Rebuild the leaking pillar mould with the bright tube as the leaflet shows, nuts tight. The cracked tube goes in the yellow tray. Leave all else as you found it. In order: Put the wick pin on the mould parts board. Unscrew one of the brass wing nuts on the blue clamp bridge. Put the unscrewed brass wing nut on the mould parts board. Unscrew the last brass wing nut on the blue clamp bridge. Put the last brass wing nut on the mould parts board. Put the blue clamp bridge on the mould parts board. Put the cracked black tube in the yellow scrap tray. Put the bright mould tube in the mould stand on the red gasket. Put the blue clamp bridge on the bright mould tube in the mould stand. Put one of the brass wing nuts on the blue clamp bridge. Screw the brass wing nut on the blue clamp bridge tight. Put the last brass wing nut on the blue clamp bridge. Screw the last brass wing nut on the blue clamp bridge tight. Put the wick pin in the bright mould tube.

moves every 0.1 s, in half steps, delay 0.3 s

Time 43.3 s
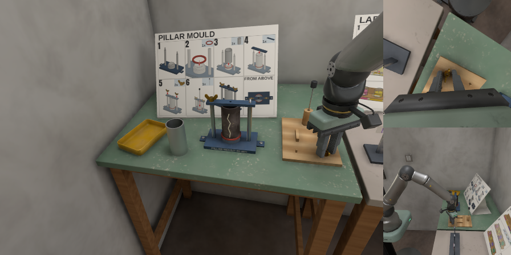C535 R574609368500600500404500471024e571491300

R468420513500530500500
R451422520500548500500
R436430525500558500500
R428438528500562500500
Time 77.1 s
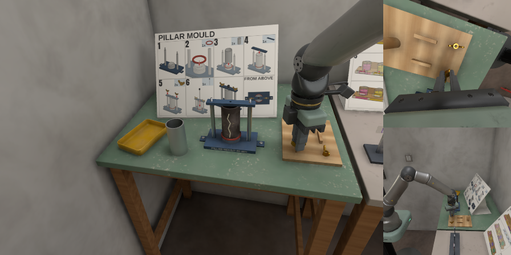C535 R558606373500600500510500401012e571493302

R497510500
R497514500
R500514500
R501510501
R500506500
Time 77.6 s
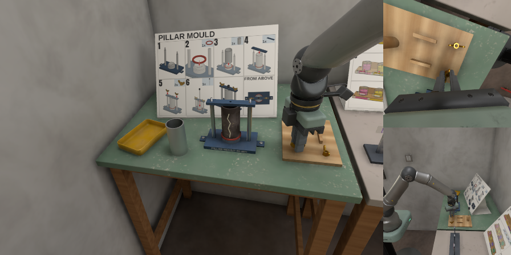C535 R557607373500600500510500401012e571493302

hold
hold
hold
R500500500500500500512
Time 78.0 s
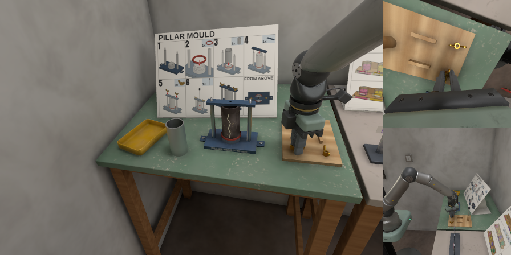C535 R557609373500600500510500401012e571494303

hold
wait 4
R500488500
R500470500
R499446501500502500500
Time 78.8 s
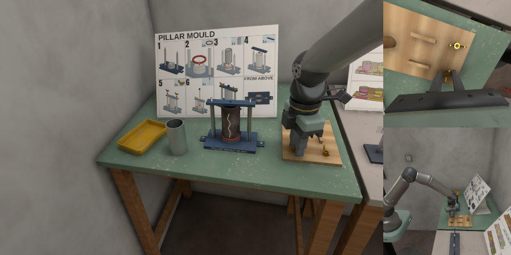C535 R557609373500600500510500401024e571494303

R493426504500506500503
R483412508500512500500
R470408514500516500503
R455416522500518500500
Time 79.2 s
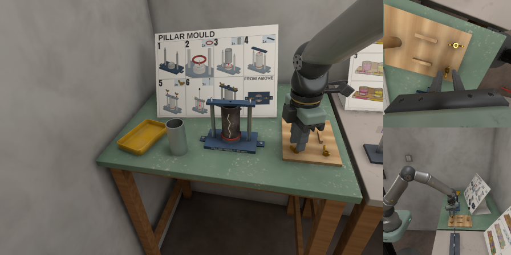C535 R557602373500600500509500400024e571492300

R442426528500520500500
R430440533500520500500
R419452539500520500500
R414468543500520500500
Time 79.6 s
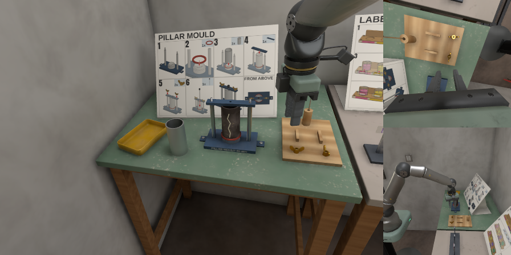C535 R551583376500600501498501400030e566487295

R413482544500520500503
R417498540500516500500
R425510536500514500500
R448524526
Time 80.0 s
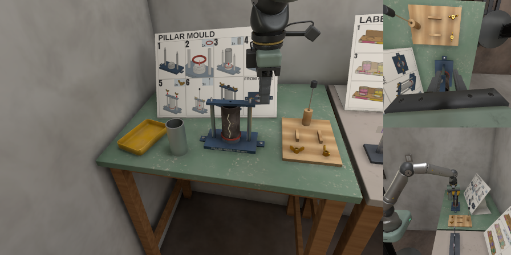C535 R534572385500600501483501402030e558490300

R472534514500504500500
R488528505
R496518501
R500512500
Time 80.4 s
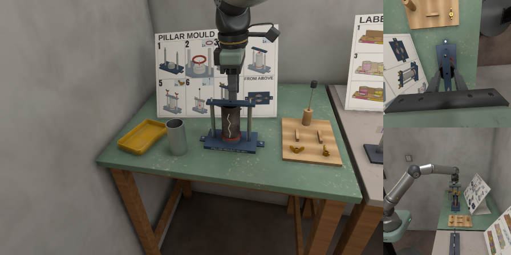C535 R518574392500600500473500404033e550497309

R501508501
R500504500
hold
hold
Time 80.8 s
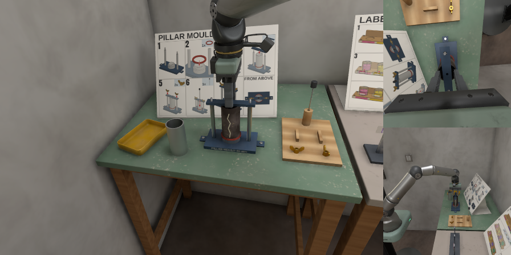C535 R517578393500600500472500404033e549499311

R500500500500500500467
hold
hold
hold
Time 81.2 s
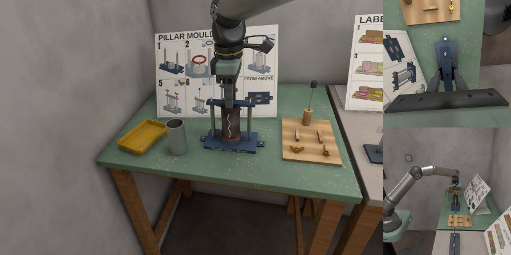C535 R517579393500600500472500404032e549499311

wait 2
R500486500
R500474500
R501462499
R511456498
R537460493
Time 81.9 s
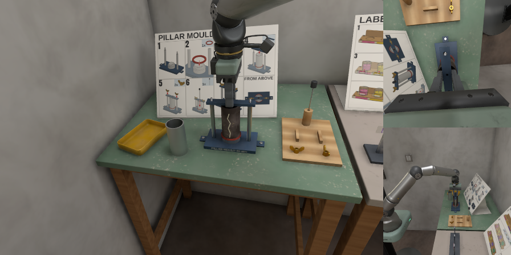C535 R517578393500600500472500404022e549499311

R564470490
R586484487
R596496483
R598508483
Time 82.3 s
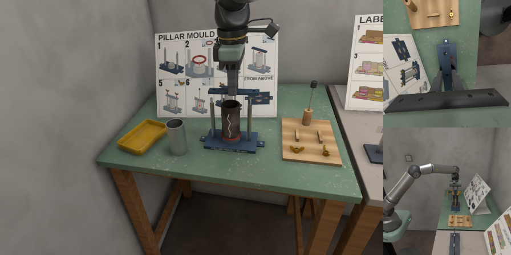C535 R520570392500600500472500404022e550496308

R596518483
R594530485
R590540486
R583554487
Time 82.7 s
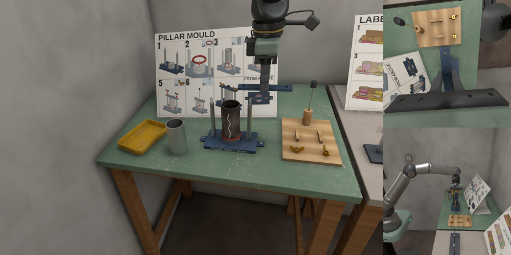C535 R540569389500600500472500404022e559491302

R571566486
R557578489
R541582492
R524576497
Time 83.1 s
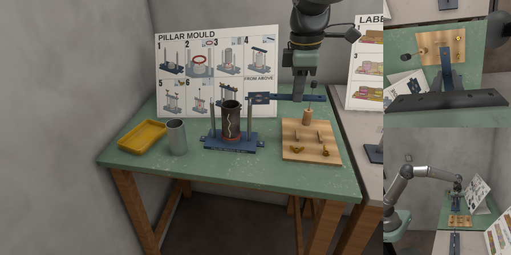C535 R560578386500600500472500404022e567491300

R510564499
R504544499
R500526500
hold
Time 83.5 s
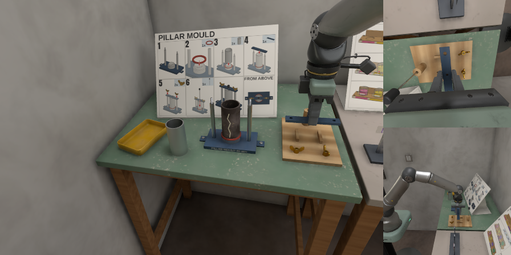C535 R570595384500600500472500404022e572495304

R499502499
hold
R500500500
hold
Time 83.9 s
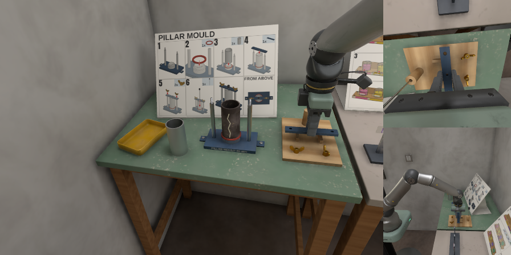C535 R570602384500600500472500404022e573497306

R500510500
R500518500
R499520501
R499512501
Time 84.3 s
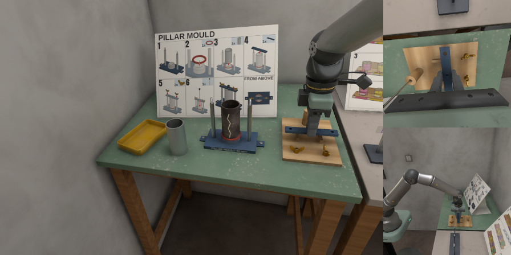C535 R570602384500600500472500404022e573497306

R500506500
hold
hold
R500502500500500500510
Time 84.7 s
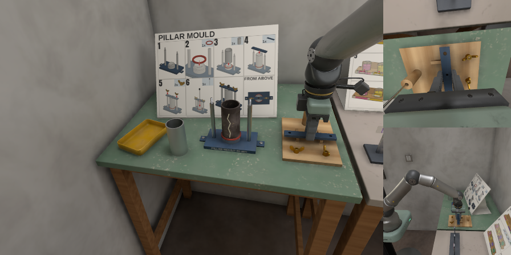C535 R570606384500600500472500404022e573499308

hold
hold
hold
hold
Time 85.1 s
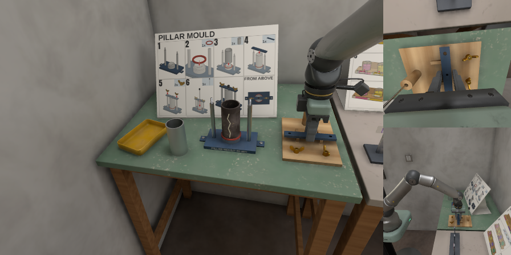C535 R570607384500600500472500404032e573499308

hold
R500486500
R499470499500498500500
R490446498506488497500
R479428498514474495508
R461420495523454490500
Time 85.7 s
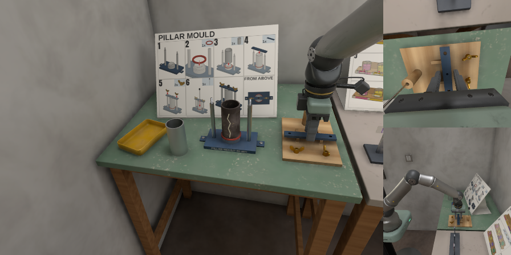C535 R570605384500600500472500404032e573499307

R444426492529438482510
R428434490532432476500
R420442489530434473509
R416452490528436469500
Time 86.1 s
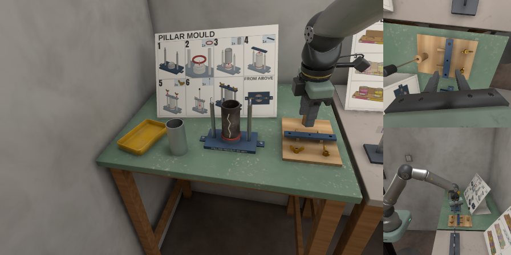C535 R564589383505599514499514401050e570490298

R411458492529436463500
R406466491526438457500
R404474493526442455500
R407482498524446452500
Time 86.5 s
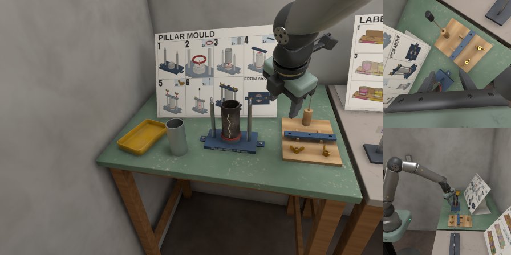C535 R546577381513590541551529419059e560479283

R408490506522450450503
R424506518517462460500
R445518526513476472500
R474528534506488483500
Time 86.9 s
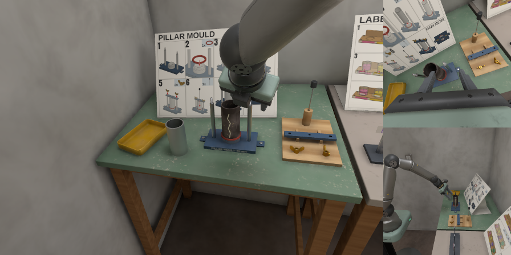C535 R525572380519575564588515455060e548476276

R495534539503494492500
R508534539
R508530536e505522538
R509522524
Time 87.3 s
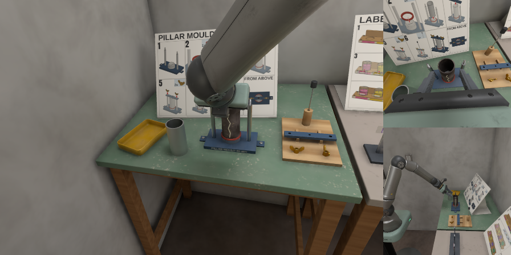C535 R515577386522566572596500471062e542480284

R508514517
R502508509
R501504504500500500460
R501502501500500500460
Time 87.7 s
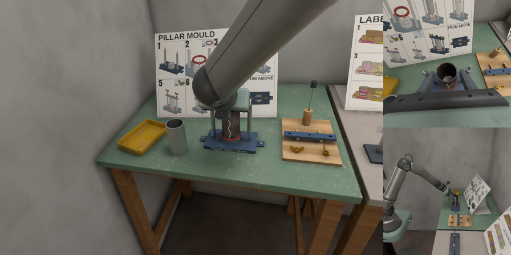C535 R517583393522565573596500472062e542485293

R500500500500500500460
R500500500500500500490
R500500500500500500490
R500500500500500500490
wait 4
R500488500
R500472500
R500450500
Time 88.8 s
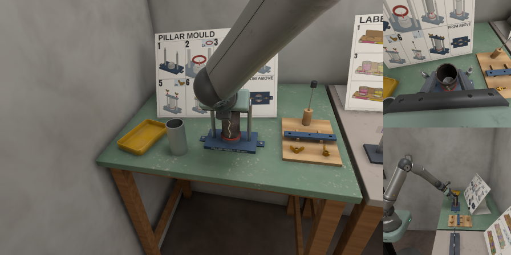C535 R517583394522565573596500472051e542486294

R499432501
R497418500500498500500
R493410501500494500500
R486404502500492500500
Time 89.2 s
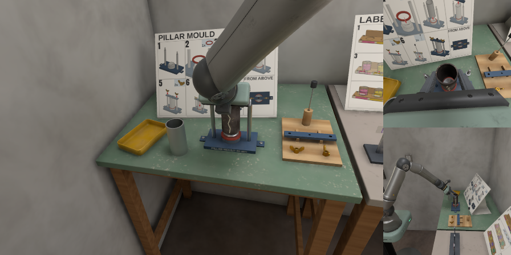C535 R517577394522565573596500472051e543484291

R476404506499490501500
R457410509499486501500
R441422513500486500500
R423448513500486500500
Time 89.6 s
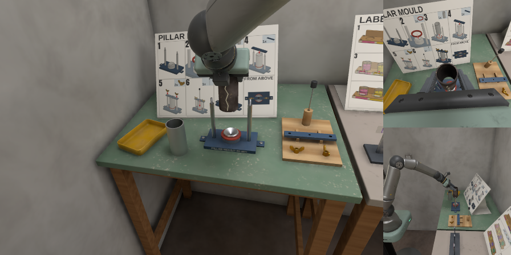C535 R515558394519566573597500475051e545479282

R410474517500486500500
R401502519500488500500
R401522519500488500500
R406538518500486500500
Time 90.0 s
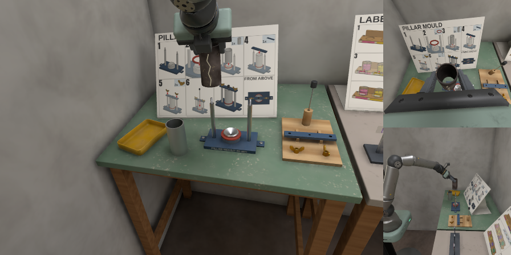C535 R503542396511567574599500485051e545478281

R410548517501484501500
R414556516503486500500
R419562515503486500500
R423566513501486501500
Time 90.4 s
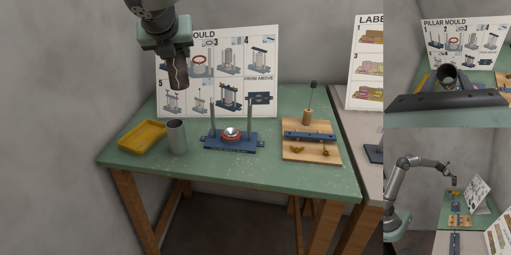C535 R481545401504567574600500495051e538485292

R426570513501486501500
R430572512503488500500
R437574511503490500500
R454568509501492501500
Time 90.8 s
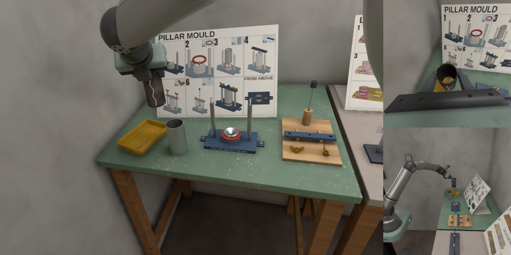C535 R463559404496566575600500506051e529494301

R470560506500494500500e480534523
R486542502
R496526501
R500510500
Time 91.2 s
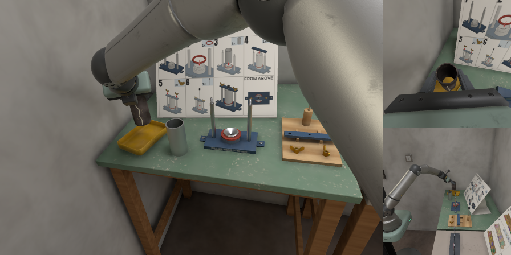C535 R449575407490565575599500514051e520504308

R501504499
hold
hold
R500512500
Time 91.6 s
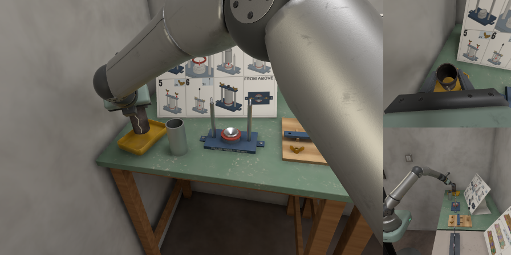C535 R447582407489565575599500515051e518507310

R500528500
R500534500
R500530500
R500520500
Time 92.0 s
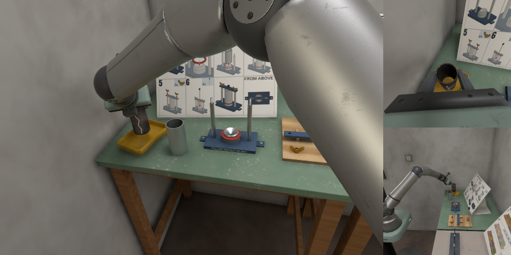C535 R447583407489565575599500515051e518508311

R499514499
hold
hold
hold
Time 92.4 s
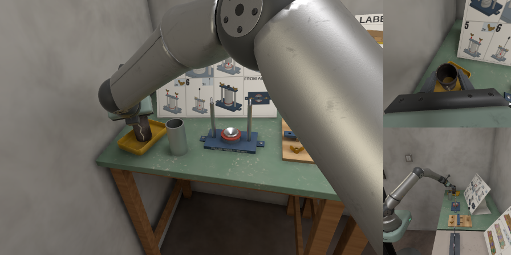C535 R447589407489565575599500515051e516510312

R501500501501500501519
hold
R501500499
hold
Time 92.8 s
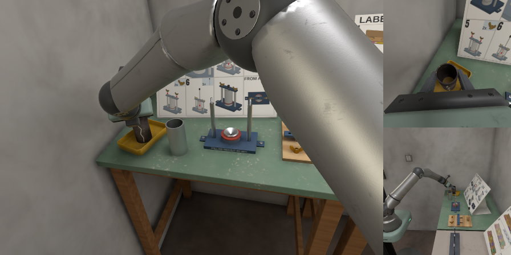C535 R447590407489565575599500515051e516510312

R500500500
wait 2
R502492490
R504480478
R508464461
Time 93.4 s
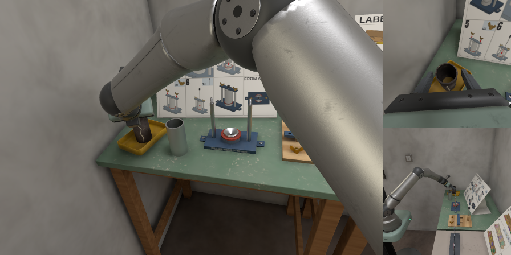C535 R447590407489565575599500515070e516510312

R514458447499502499500
R531458434499504499500
R552466426500506500500
R570476428500508500500
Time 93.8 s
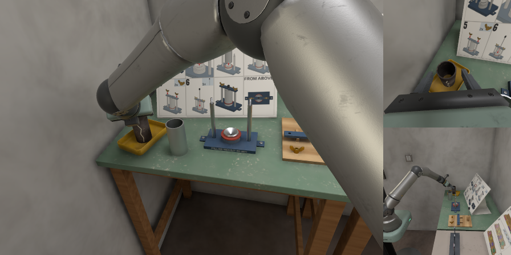C535 R448586402488565575599500515070e517505308

R580488433500508500500
R582500444499508499500
R577508454499508499500
R562518476
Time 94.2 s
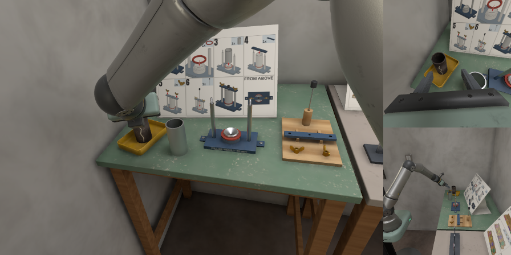C535 R459578387492565576599500511070e524491296

R543522496
R522522510
R506518513500502500500
R500510508
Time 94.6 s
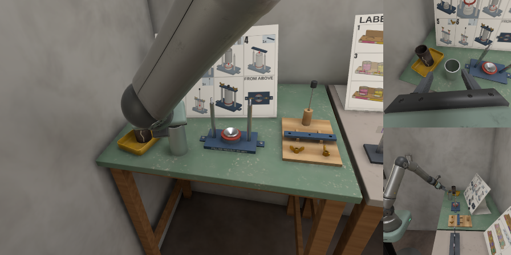C535 R475579377495565576600500506070e530484287

R498502504
hold
hold
R499512514e502510520
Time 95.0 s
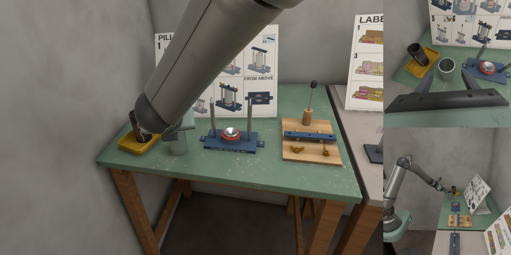C535 R478583379496565576600500505070e530485289

R499524528
R500532535
R497530532
R499524528
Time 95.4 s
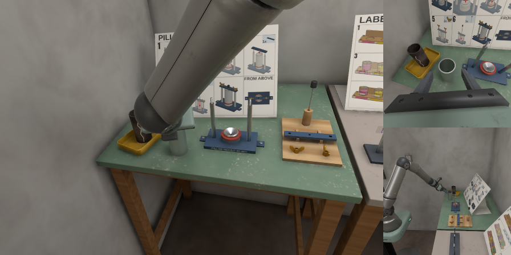C535 R477584380496565576600500505070e530486291

R499516520
R500508508
hold
hold
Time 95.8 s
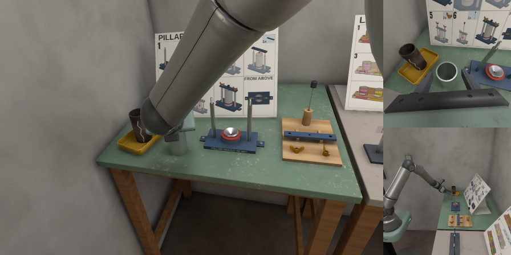C535 R477590388496565576600500505070e528491298

R500500500500500500460
R500500500500500500460
R500500500500500500460
R500500500500500500490
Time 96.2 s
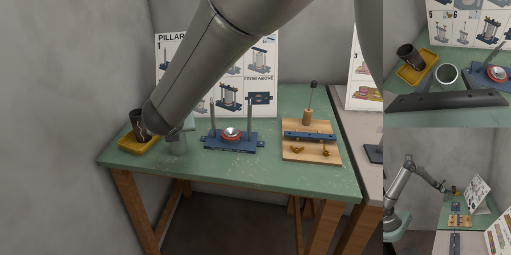C535 R477591389496565576600500505070e528492299

R500500500500500500490
R500500500500500500490
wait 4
R500484500
R501466499
R508436500499502501500
R521416502497506500500
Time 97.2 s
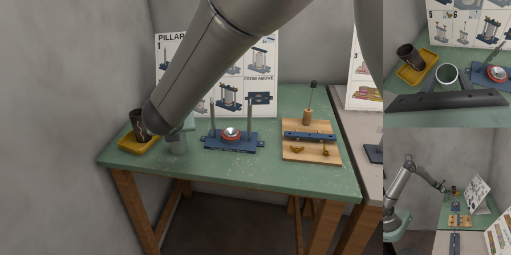C535 R477592389496565576600500505051e528492299

R535404503499510499500
R544402506500514500500
R555404510500516500500
R562410509500514500500
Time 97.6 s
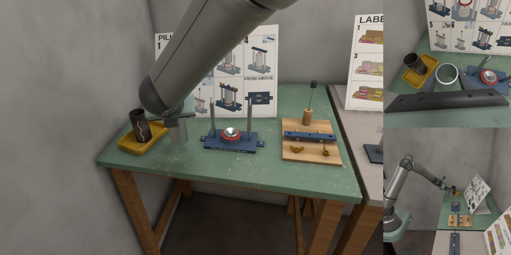C535 R479579389498566575600500503051e532486293

R572416510500514500500
R579426512500514500500
R579454512500514500500
R575486511501512499500
